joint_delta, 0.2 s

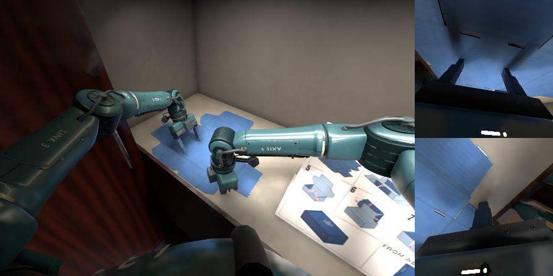R joints 85 7 -106 92 -94 78 -31, 390 21 23, -3 -7 -100, -89 -45 6, 0. L joints 85 18 -122 34 -38 76 -113, 581 181 18, -20 -38 -90, 89 -47 0, 85. Torso joints 471. Base. Head 12 42. Camera 107 16 506, 73 15 -67, 20 -98 0

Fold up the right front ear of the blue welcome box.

R488494493482497492489500 L476488500475498493484500 T499 B500500500
